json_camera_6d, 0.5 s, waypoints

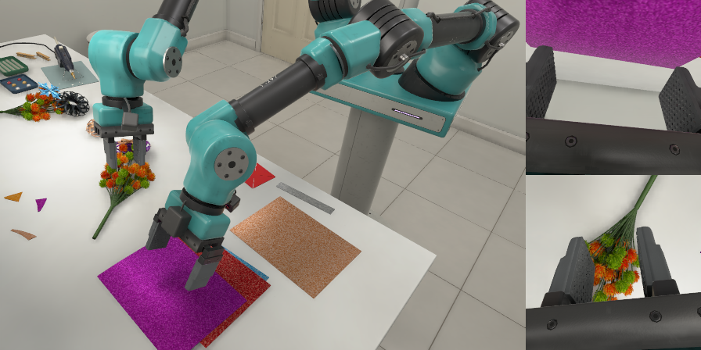R -263 -32 718, -8 94 34, -81 14 -57, 40. L -136 135 593, -41 88 24, 72 47 -51, 94. Camera 1286, 6 -78 -62
{"right": {"position": [-0.263, -0.032, 0.718], "rotation": [0.581, 0.322, -0.747, -0.810, 0.140, -0.570], "gripper": 0.040}, "left": {"position": [-0.136, 0.135, 0.593], "rotation": [0.560, 0.037, 0.828, 0.720, 0.473, -0.508], "gripper": 0.094}}

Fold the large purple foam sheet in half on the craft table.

{"right": {"position": [-0.294, 0.000, 0.696], "rotation": [0.354, 0.308, -0.883, -0.931, 0.029, -0.363], "gripper": 0.040}, "left": {"position": [-0.147, 0.170, 0.608], "rotation": [0.520, 0.122, 0.845, 0.719, 0.471, -0.511], "gripper": 0.094}}
